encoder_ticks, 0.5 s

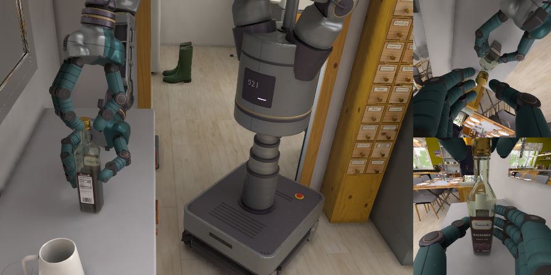R joints 23 76 18 81 122 40 -97, 998 -28 968, 80 56 -21, 57 -82 0, 56, tips 0 -42 231, 37 41 235, 0 42 235, -37 42 235. L joints -33 75 -43 44 6 56 -5, 1004 -11 1143, 37 19 -91, -88 40 -28, 37, tips 0 33 231, 37 -31 235, 0 -32 235, -37 -28 234. Torso joints 228. Camera 1552 772 1649, -70 -51 -51, -62 78 7
2309,2916,2249,2967,3435,2500,941,56,0,-42,231,37,41,235,0,42,235,-37,42,235,1670,2897,1557,2548,2112,2680,1991,37,0,33,231,37,-31,235,0,-32,235,-37,-28,234,228

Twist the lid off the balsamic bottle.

2309,2916,2249,2967,3436,2501,942,41,0,-23,226,37,31,232,0,31,232,-37,30,232,1699,2822,1650,2650,2098,2568,1742,36,0,33,231,37,-31,235,0,-31,234,-37,-31,235,228
